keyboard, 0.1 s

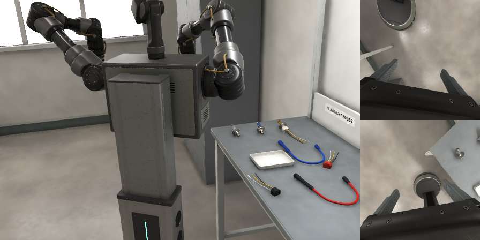R 23 507 1734, 0 100 0, 95 0 -31, 110. L -417 462 1699, 0 100 0, -95 0 31, 110. Base. Camera 763, -2 37 93, 100 5 0

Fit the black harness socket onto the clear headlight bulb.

B 0 0 -2.6
